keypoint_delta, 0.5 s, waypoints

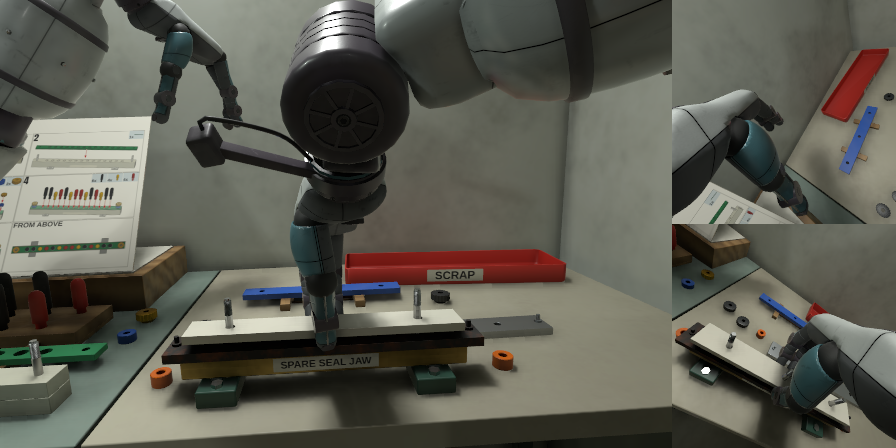R -18 172 400, 0 100 2, -5 -2 100, 33, tips 21 30 153, 34 83 154, 9 83 154. L -216 -70 661, 0 100 0, -53 0 -85, 119, tips 21 13 152, 30 -130 154, 6 -130 154. Base. Camera 242, -1 17 98, 100 3 0

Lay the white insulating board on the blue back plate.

R499456500500500516502501486t502523494i498488497m499489496 L500499499500501501500501501 B500500500
